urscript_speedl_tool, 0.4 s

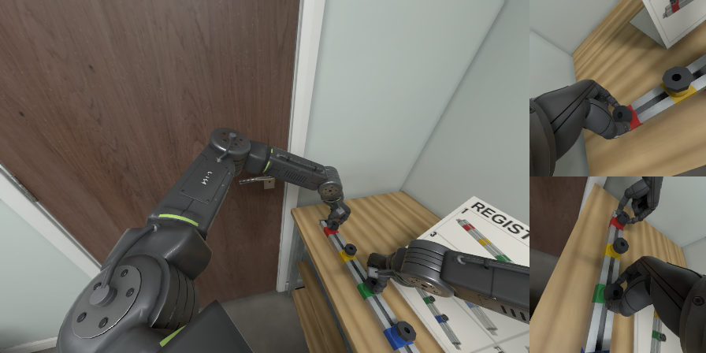R 283 494 222, -4 98 -20, 20 20 96, 16, tips 11 19 104, 13 57 105, 5 37 53, -8 35 48, -18 34 43. L 243 493 414, -19 98 -6, -94 -19 -29, 15, tips 13 -20 104, 12 -59 105, 5 -37 53, -8 -34 48, -18 -34 43. Base. Camera 548, 0 57 82, 100 0 0

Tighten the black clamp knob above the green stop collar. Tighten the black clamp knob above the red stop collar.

speedl(in_tool([-0.001, -0.001, 0.001, 0.01, 0.43, 2.16]), a=5) # right
rq_move(252) # right
set_thumb([0.003, -0.002, 0.000]) # right
set_index([0.000, 0.000, 0.000]) # right
set_middle([0.000, 0.000, 0.000]) # right
set_ring([-0.002, 0.002, -0.002]) # right
set_little([-0.001, 0.002, -0.003]) # right
speedl(in_tool([0.002, -0.001, 0.002, -0.02, -0.38, 1.95]), a=5) # left
rq_move(254) # left
set_thumb([-0.003, 0.012, 0.010]) # left
set_index([-0.002, -0.013, 0.008]) # left
set_middle([0.000, 0.000, 0.000]) # left
set_ring([0.000, -0.003, -0.003]) # left
set_little([0.000, 0.000, 0.000]) # left
set_base([0.000, 0.000, 0.000])
